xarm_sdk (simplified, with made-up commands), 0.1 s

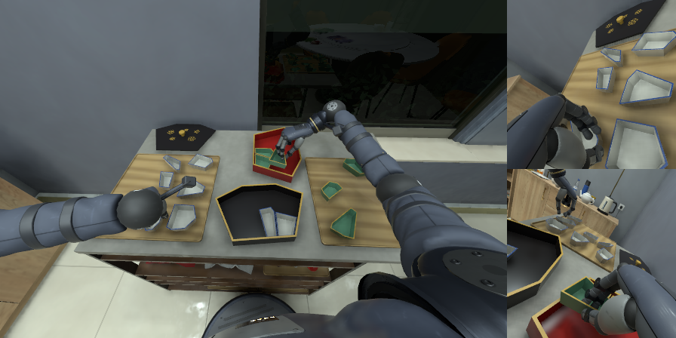R 564 -265 885, -13 31 -94, 24 93 27, 0, tips 14 41 124, 23 55 125, 6 54 125, -10 43 56, -22 42 51. L 449 169 878, 4 2 -100, -90 -43 -4, 13, tips 15 -33 124, 24 -61 125, 6 -62 125, -10 -40 66, -21 -39 59. Base. Head -16 49. Camera 125 -21 1371, 63 -18 -75, -27 -96 0
right.set_servo_cartesian([564.1, -265.4, 884.6, 164.0, -11.0, 168.6])
right.set_gripper_position(0)
right.move_thumb(14.5, 41.3, 124.5)
right.move_index(23.0, 54.8, 125.3)
right.move_middle(6.3, 54.1, 125.4)
right.move_ring(-10.0, 43.0, 56.1)
right.move_little(-22.1, 41.7, 50.6)
left.set_servo_cartesian([449.2, 168.6, 878.4, -177.6, -0.1, -64.5])
left.set_gripper_position(119)
left.move_thumb(15.0, -32.8, 124.0)
left.move_index(23.6, -61.0, 125.3)
left.move_middle(6.5, -61.6, 125.3)
left.move_ring(-9.6, -40.0, 66.2)
left.move_little(-21.4, -39.0, 59.1)
base.move(0.0, 0.0, 0.0)
head.move(-15.5, 48.9)

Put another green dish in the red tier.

right.move_thumb(15.9, 56.4, 118.6)
right.move_index(22.0, 48.4, 123.1)
right.move_middle(6.1, 46.3, 121.4)
right.move_ring(-10.1, 43.2, 56.1)
right.move_little(-21.8, 41.7, 50.5)
left.set_servo_cartesian([456.1, 190.4, 878.3, -178.6, 0.3, -55.5])
left.move_thumb(15.0, -33.3, 124.1)
left.move_middle(6.5, -61.7, 125.2)
left.move_little(-21.2, -39.0, 59.2)
base.move(0.0, -0.1, 0.0)
